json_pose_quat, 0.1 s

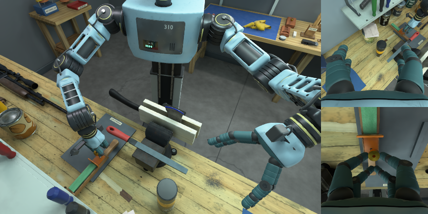R 515 -184 76, 0 0 -100, -35 -94 0, 21, tips 19 -19 131, 19 17 131, -19 5 131, -19 -7 131. L 624 264 388, 36 -65 -67, -87 -49 0, 112, tips 19 66 131, 19 -66 131, -19 -66 131, -19 66 131. Base. Camera 782 142 753, -62 -13 -77, -20 98 0
{"right": {"position": [0.515, -0.184, 0.076], "rotation": [0.000, 0.984, -0.176, -0.001], "gripper": 0.021, "thumb": [0.019, -0.019, 0.131], "index": [0.019, 0.017, 0.131], "middle": [-0.019, 0.005, 0.131], "ring": [-0.019, -0.007, 0.131]}, "left": {"position": [0.624, 0.264, 0.388], "rotation": [0.206, 0.790, -0.459, 0.351], "gripper": 0.112, "thumb": [0.019, 0.066, 0.131], "index": [0.019, -0.066, 0.131], "middle": [-0.019, -0.066, 0.131], "ring": [-0.019, 0.066, 0.131]}, "base": [0.000, 0.000, 0.000]}

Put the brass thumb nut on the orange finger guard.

{"right": {"position": [0.520, -0.176, 0.069], "rotation": [-0.003, 0.984, -0.176, 0.001], "gripper": 0.006, "thumb": [0.019, -0.014, 0.129], "index": [0.019, 0.008, 0.127], "middle": [-0.019, -0.007, 0.126], "ring": [-0.019, 0.003, 0.126]}, "left": {"position": [0.623, 0.264, 0.388], "rotation": [0.206, 0.789, -0.459, 0.351]}}
